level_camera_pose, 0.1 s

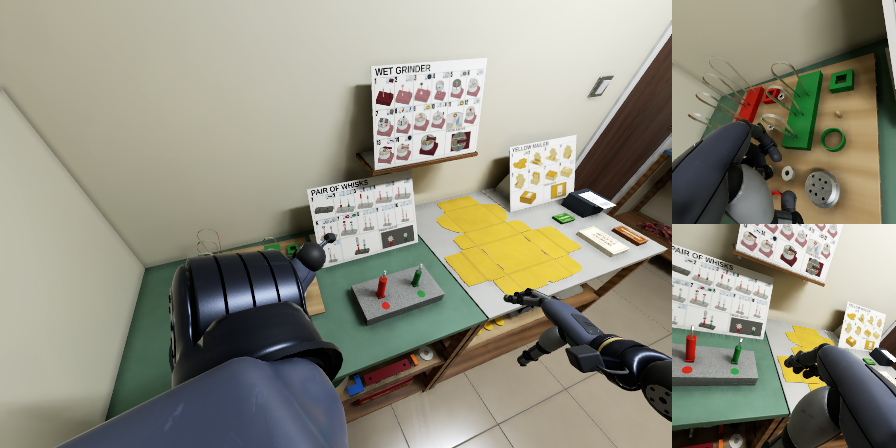R 361 491 240, -24 93 27, 19 -23 95, 96, tips 15 -12 123, 21 106 124, 4 106 125, -13 107 122, -28 104 102. L -136 665 478, 0 100 -1, 80 0 -59, 21, tips 16 -21 107, 17 -72 107, 6 -44 75, -10 -40 66, -21 -39 60. Base. Head 61 42. Camera 770, 0 67 75, 100 0 0
R590623310476593527519477595096t500500500i500500500m500500500r500500500l500500500 L466666370500600499580500441021t500500500i500500500m500500500r500500500l500500500 B500500500 E500500

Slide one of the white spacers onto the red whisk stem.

L455673369500600499587499451022
